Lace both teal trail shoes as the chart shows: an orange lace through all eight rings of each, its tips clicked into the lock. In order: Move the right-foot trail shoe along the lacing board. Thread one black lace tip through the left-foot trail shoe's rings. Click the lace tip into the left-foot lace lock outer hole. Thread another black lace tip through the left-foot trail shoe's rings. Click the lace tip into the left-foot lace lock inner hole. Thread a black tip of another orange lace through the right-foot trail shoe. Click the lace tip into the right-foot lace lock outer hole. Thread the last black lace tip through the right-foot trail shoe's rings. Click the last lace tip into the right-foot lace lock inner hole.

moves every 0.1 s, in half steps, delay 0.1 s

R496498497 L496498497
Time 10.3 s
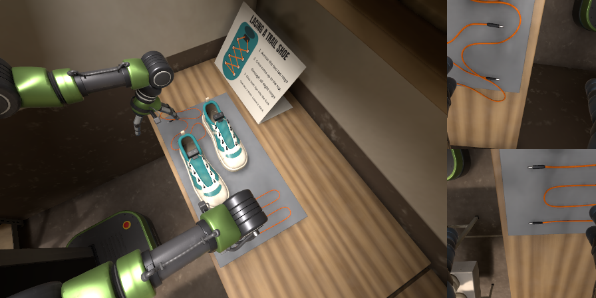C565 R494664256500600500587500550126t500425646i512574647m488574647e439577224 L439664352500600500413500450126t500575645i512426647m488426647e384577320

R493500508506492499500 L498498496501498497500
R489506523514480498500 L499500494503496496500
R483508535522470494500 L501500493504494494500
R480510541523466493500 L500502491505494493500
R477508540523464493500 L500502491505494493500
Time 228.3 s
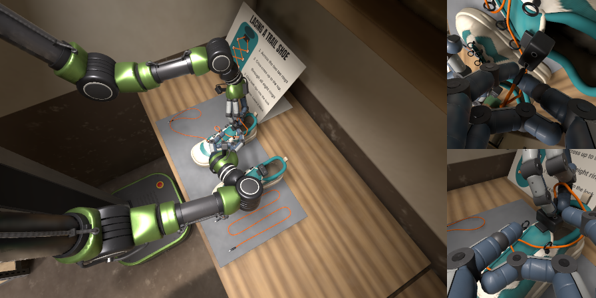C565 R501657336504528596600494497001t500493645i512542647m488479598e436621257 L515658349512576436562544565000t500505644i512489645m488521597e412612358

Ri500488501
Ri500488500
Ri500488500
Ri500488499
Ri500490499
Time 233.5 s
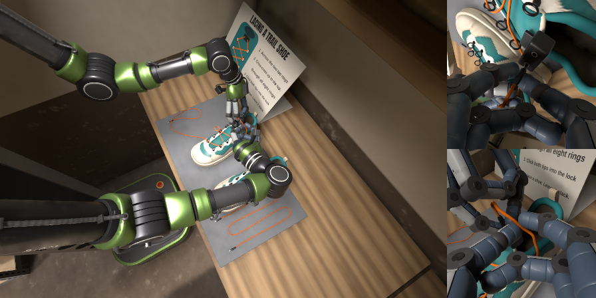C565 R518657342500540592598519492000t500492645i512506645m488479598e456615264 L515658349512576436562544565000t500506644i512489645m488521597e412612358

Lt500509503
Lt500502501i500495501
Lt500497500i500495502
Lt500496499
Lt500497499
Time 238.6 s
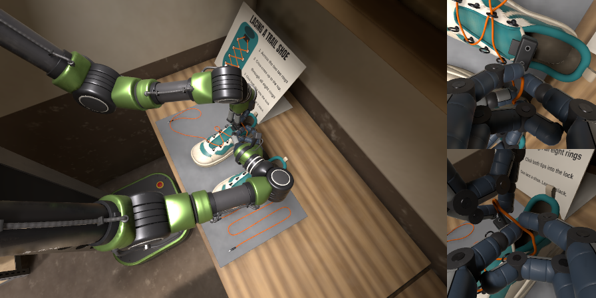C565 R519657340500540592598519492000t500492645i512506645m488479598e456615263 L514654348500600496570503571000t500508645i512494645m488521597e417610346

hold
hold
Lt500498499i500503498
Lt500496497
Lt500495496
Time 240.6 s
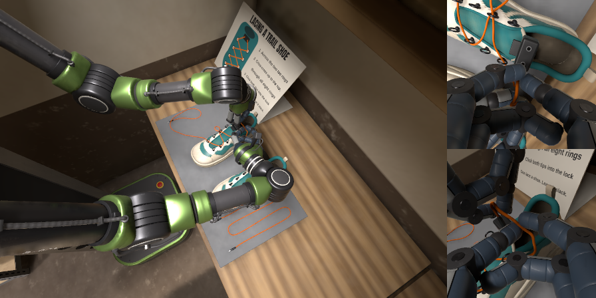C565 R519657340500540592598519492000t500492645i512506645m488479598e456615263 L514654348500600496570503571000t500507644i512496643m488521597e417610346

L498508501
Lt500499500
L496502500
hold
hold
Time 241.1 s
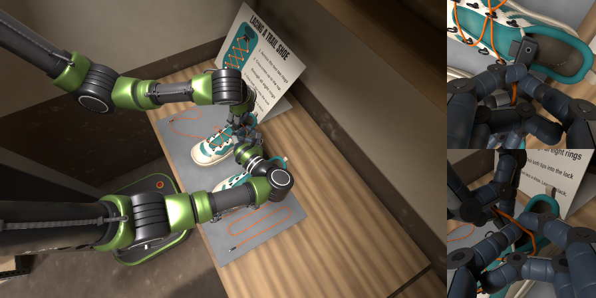C565 R519657340500540592598519492000t500492645i512506645m488479598e456615263 L514656348499600496570503571000t500507644i512497643m488521597e417610346

hold
L498502501
L498504501
L498506501
L498504501
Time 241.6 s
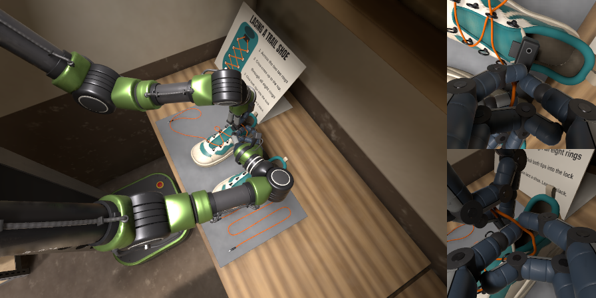C565 R519657340500540592598519492000t500492645i512506645m488479598e456615263 L514656348499600496570503571000t500507644i512497643m488521597e416610346

hold
hold
hold
L496494511
L496490520
L492486526497500493500
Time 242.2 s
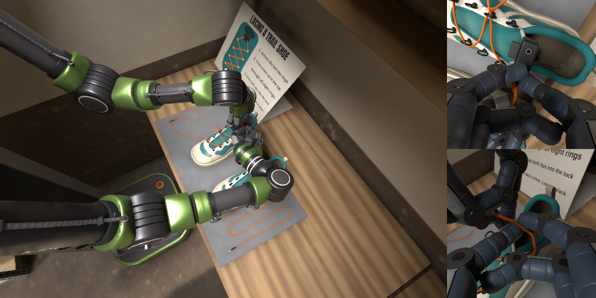C565 R519657340500540592598519492000t500492645i512506645m488479598e456615263 L514656348499600496570503571000t500507644i512497643m488521597e416610346

L489488523493500486500
L483490519486500476500
L481492516480500467500
L478494515476500463500
L476496514475498461500
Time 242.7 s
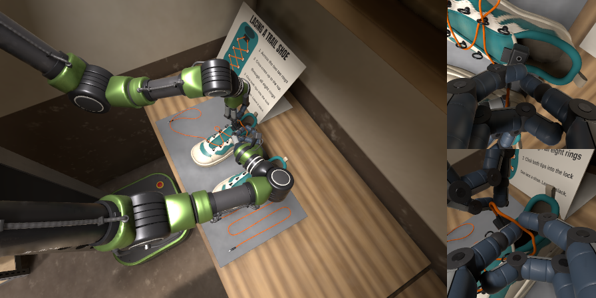C565 R519657340500540592598519492000t500492645i512506645m488479598e456615263 L513654352511599489570500571000t500507644i512496643m488521597e409614349

L475496512473496462500
L475496512472496465500
L475496512470494466500
L475496512468492466500
L473496513468490466500
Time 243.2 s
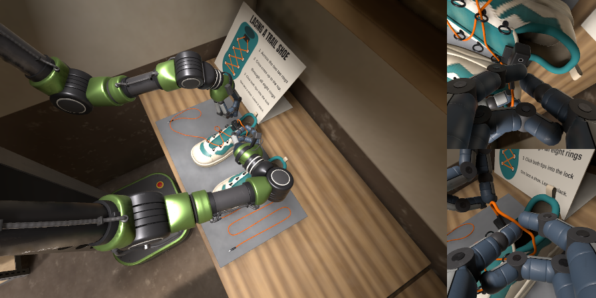C565 R519657340500540592598519492000t500492645i512506645m488479598e456615263 L508653355539587469567495574000t500507644i512496643m488521597e388621352

L472496511468490466500
L472496511467488469500
L476496509468488471500
L484498508477492480500
hold
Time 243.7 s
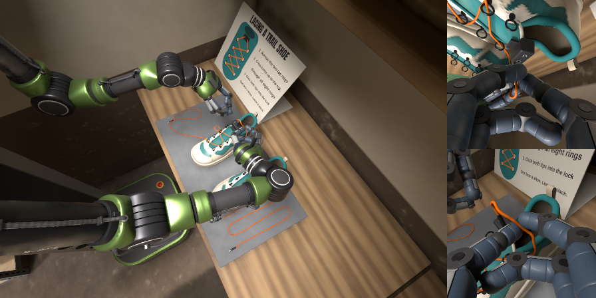C565 R519657340500540592598519492000t500492645i512506645m488479598e456615263 L504652356559568456561498579000t500507644i512496643m488521597e376622351

L496500502
hold
hold
Lt500510501i500489503
Lt500512501
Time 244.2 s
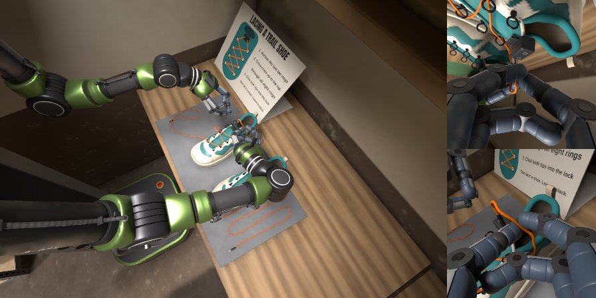C565 R519657340500540592598519492000t500492645i512506645m488479598e456615263 L503652357562563454560500580000t500507644i512496643m488521597e373622351

L497498499t500513501i500489502
Lt500514501i500491501
Lt500514500
Lt500513500
hold
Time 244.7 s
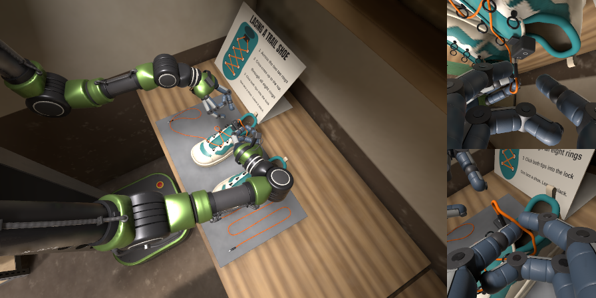C565 R519657340500540592598519492000t500492645i512506645m488479598e456615263 L503652357562563454560499580007t500526646i512482646m488521597e373622351

hold
hold
hold
Lm500499507
Lm500495511
Lm500494511
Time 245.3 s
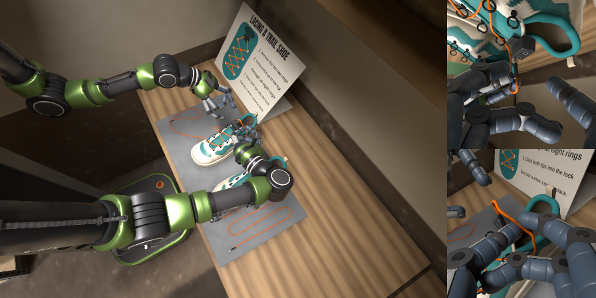C565 R519657340500540592598519492000t500492645i512506645m488479598e456615263 L503652357562563454560499580016t500534645i512481646m488520603e373622351

Lm500493511
Lm500492510
Lm500492510
Lm500491510
Lm500490509
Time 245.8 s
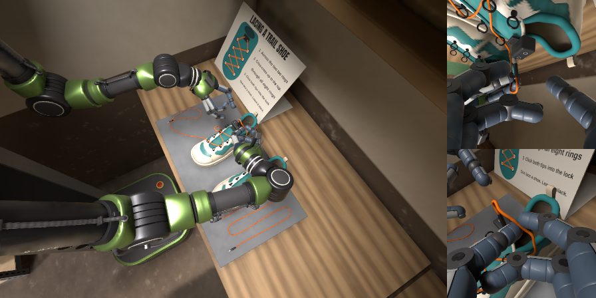C565 R519657340500540592598519492000t500492645i512506645m488479598e456615263 L503652357562563454560499580022t500534645i512481646m488509619e373622351

Lm500489509
Lm500491508
Lm500493506
Lm500495505
Lm500496505
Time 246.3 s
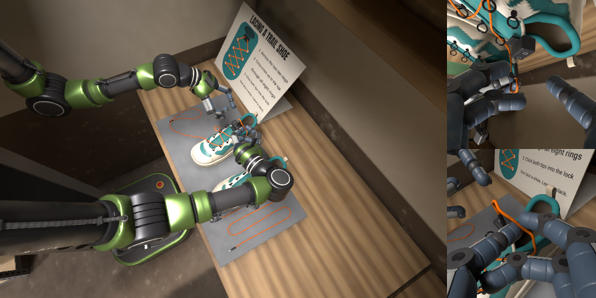C565 R519657340500540592598519492000t500492645i512506645m488479598e456615263 L503652357562563454560499580028t500534645i512481646m488496630e373622351

Lt500491500m500507501
Lt500487500m500497504
Lt500487500m500495504
Lt500489500m500492506
Lm500494505
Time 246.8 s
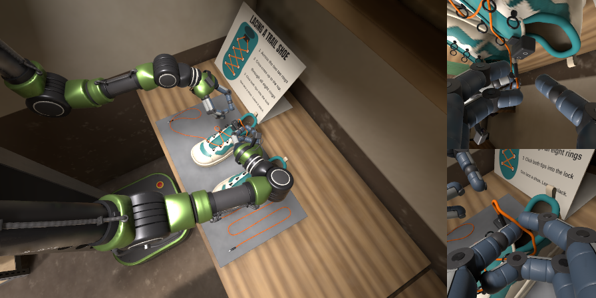C565 R519657340500540592598519492000t500492645i512506645m488479598e456615263 L503652357562563454560499580017t500521646i512481646m488493635e373622351

Lm500496504
Lm500496504
Lm500496504
Lm500496504
Lm500495503
Lm500495503
hold
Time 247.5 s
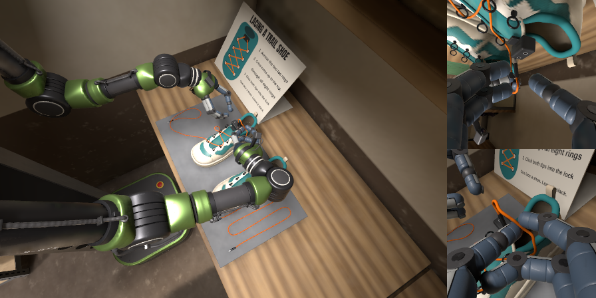C565 R519657340500540592598519492000t500492645i512506645m488479598e456615263 L503652357562563454560499580017t500516646i512481646m488484644e373622351

Lm500498502
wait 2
R497496499
R498492501
R498492505
R498492510
hold
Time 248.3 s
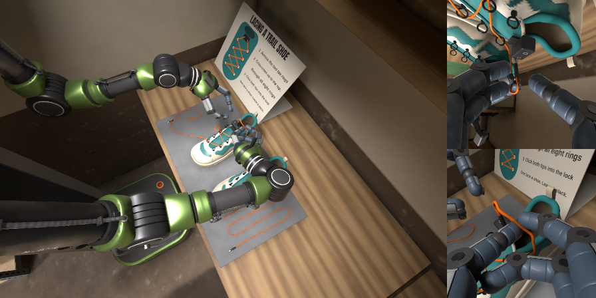C565 R519656340500540592598519492000t500492645i512506645m488479598e456615263 L503652357562563454560499580018t500516646i512481646m488481647e373622351

hold
R498498501
hold
hold
hold
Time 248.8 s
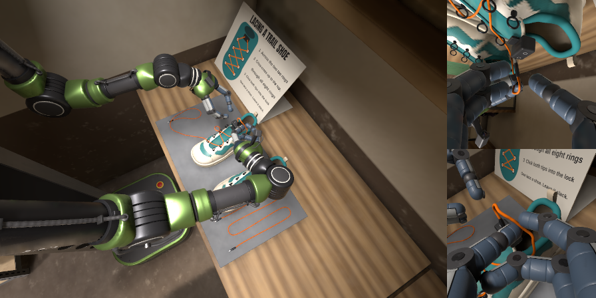C565 R519656341500540592598519492000t500492645i512506645m488479598e456615263 L503652357562563454560499580018t500516646i512481646m488481647e373622351

hold
R497492499
R497488499
hold
hold
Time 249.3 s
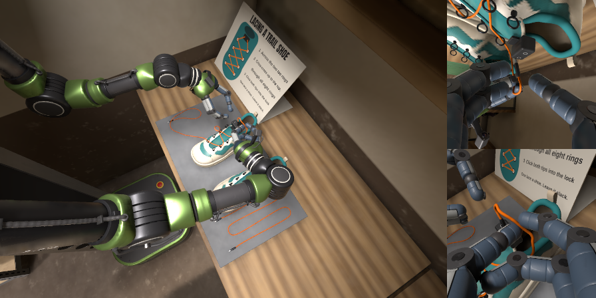C565 R519655341500540592598519492000t500492645i512506645m488479598e456615263 L503652357562563454560499580018t500516646i512481646m488481647e373622351

hold
hold
R498494501
R497488504
R495484504
R494484505
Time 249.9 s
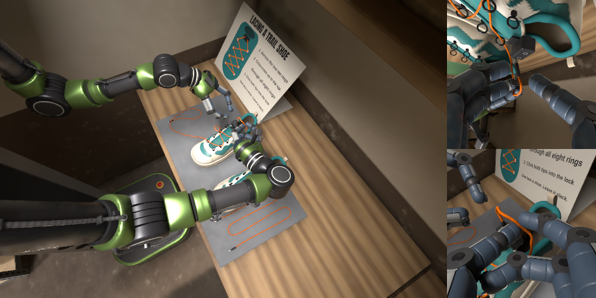C565 R519654342500540592598519492000t500492645i512506645m488479598e455615263 L503652357562563454560499580018t500516646i512481646m488481647e373622351

R495486503
R495486503
hold
hold
hold
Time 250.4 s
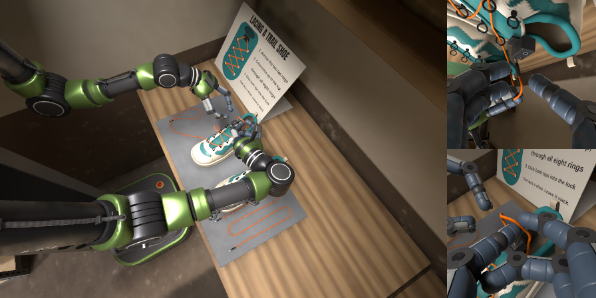C565 R518651342500540592598519492000t500492645i512506645m488479598e454616263 L503652357562563454560499580018t500516646i512481646m488481647e373622351

hold
R496494502
R495488503
R491484504
R491482504
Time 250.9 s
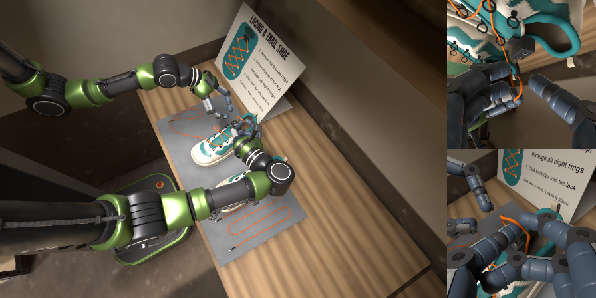C565 R518650343500540592598519492000t500492645i512506645m488479598e454616263 L503652357562563454560499580018t500516646i512481646m488481647e373622351

R491482504
R493482503
R495488503
hold
hold
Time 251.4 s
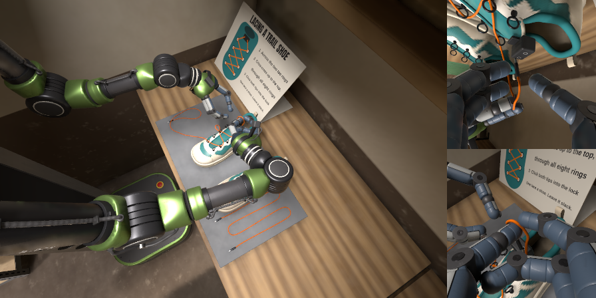C565 R516647344500540592598519492000t500492645i512506645m488479598e453616263 L503652357562563454560499580018t500516646i512481646m488481647e373622351

hold
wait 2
R499498498
hold
hold
R496492500
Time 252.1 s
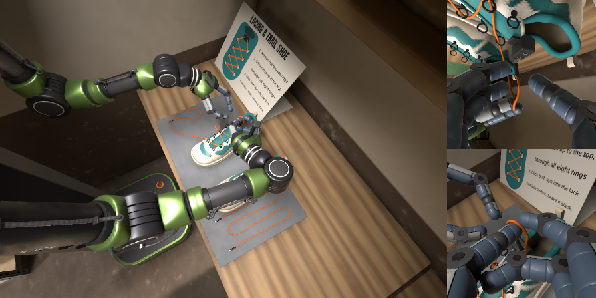C565 R517647343500540592598519492000t500492645i512506645m488479598e453616263 L503652357562563454560499580018t500516646i512481646m488481647e373622351

R496488502
R495484503
R495484503
hold
hold
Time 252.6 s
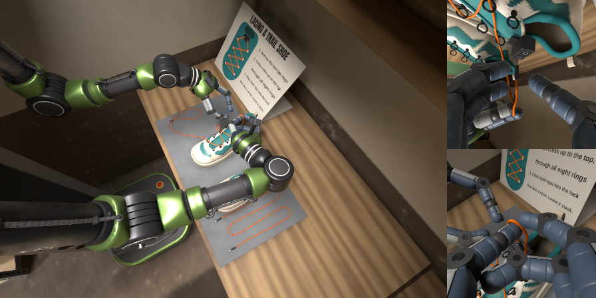C565 R516645344500540592598519492000t500492645i512506645m488479598e452617263 L503652357562563454560499580018t500516646i512481646m488481647e373622351

R498498501
hold
hold
hold
hold
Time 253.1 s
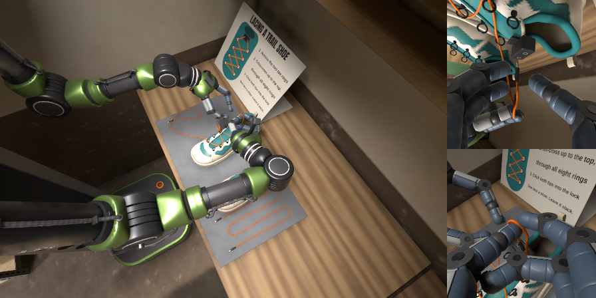C565 R516645344500540592598519492000t500492645i512506645m488479598e452617263 L503652357562563454560499580018t500516646i512481646m488481647e373622351

hold
R498502501
R500504500
R501504502
hold
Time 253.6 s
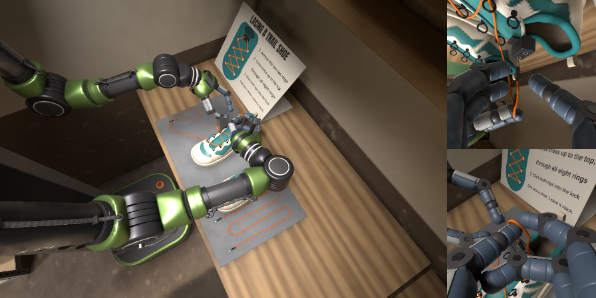C565 R516645344500540592598519492000t500492645i512506645m488479598e452616263 L503652357562563454560499580018t500516646i512481646m488481647e373622351

R498500501
hold
R497500499
hold
hold
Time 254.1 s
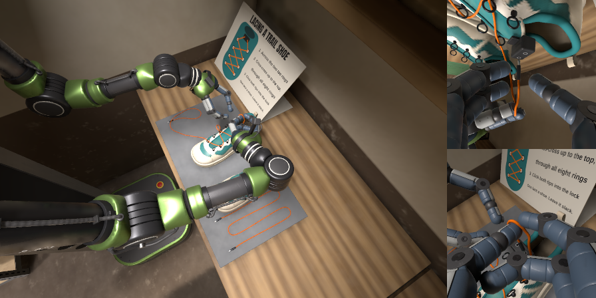C565 R516645344500540592598519492000t500492645i512506645m488479598e452616263 L503652357562563454560499580018t500516646i512481646m488481647e373622351

hold
R497500499
R497502499
R497506499
R498506501
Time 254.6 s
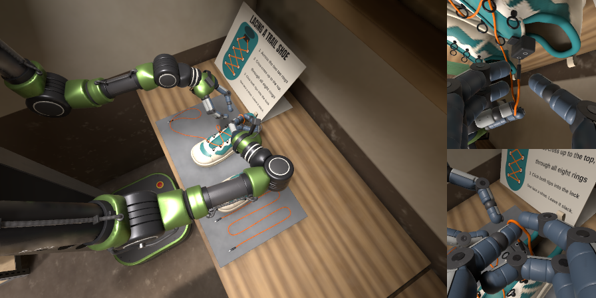C565 R516646344500540592598519492000t500492645i512506645m488479598e453616263 L503652357562563454560499580018t500516646i512481646m488481647e373622351

R498506501
R498506501
R497508499
R497506499
R497504499
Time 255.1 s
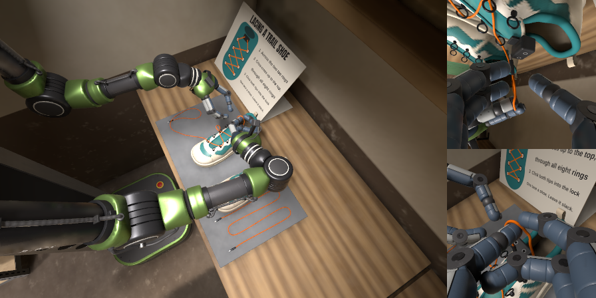C565 R516648344500540592598519492000t500492645i512506645m488479598e453616263 L503652357562563454560499580018t500516646i512481646m488481647e373622351

hold
hold
hold
R497494499
R497490499
R497486499
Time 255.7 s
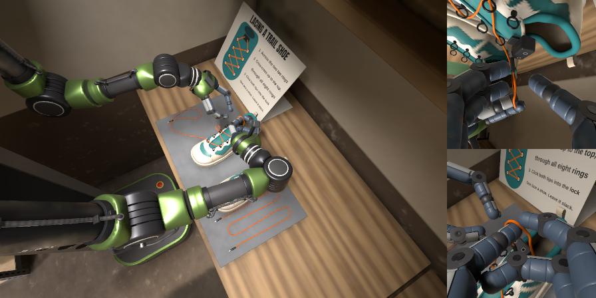C565 R516648344500540592598519492000t500492645i512506645m488479598e453616263 L503652357562563454560499580018t500516646i512481646m488481647e373622351

R497486499
R498486501
R498490501
hold
R497496499
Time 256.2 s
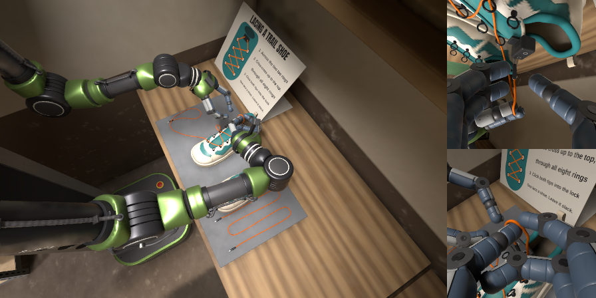C565 R516646344500540592598519492000t500492645i512506645m488479598e452616263 L503652357562563454560499580018t500516646i512481646m488481647e373622351

hold
hold
hold
hold
R501502502
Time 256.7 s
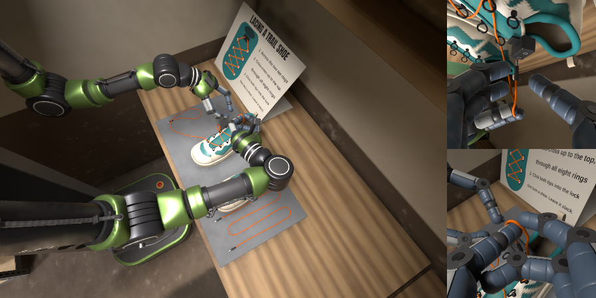C565 R516645344500540592598519492000t500492645i512506645m488479598e452616263 L503652357562563454560499580018t500516646i512481646m488481647e373622351

R503504501
hold
R502500499
R500498500
hold
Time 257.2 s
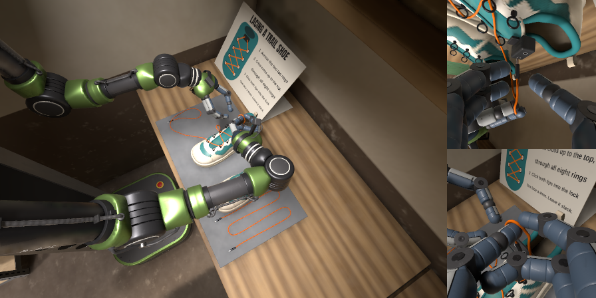C565 R517646345500540592598519492000t500492645i512506645m488479598e453616264 L503652357562563454560499580018t500516646i512481646m488481647e373622351

hold
hold
hold
R497502499
R497504499
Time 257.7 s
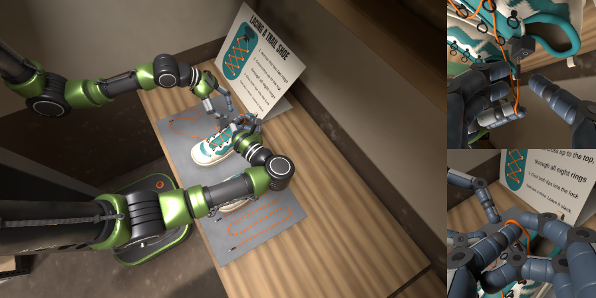C565 R517646345500540592598519492000t500492645i512506645m488479598e453616264 L503652357562563454560499580018t500516646i512481646m488481647e373622351

hold
hold
hold
hold
hold
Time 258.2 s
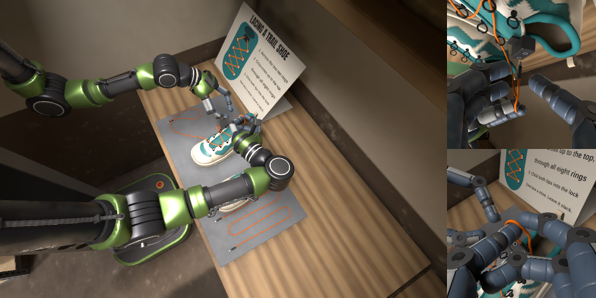C565 R517647345500540592598519492000t500492645i512506645m488479598e453616264 L503652357562563454560499580018t500516646i512481646m488481647e373622351

R498502501
R498504501
hold
hold
hold
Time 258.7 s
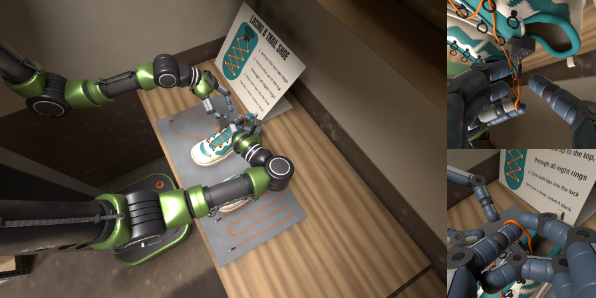C565 R517647345500540592598519492000t500492645i512506645m488479598e453616264 L503652357562563454560499580018t500516646i512481646m488481647e373622351

hold
hold
hold
R502504495
R505510491
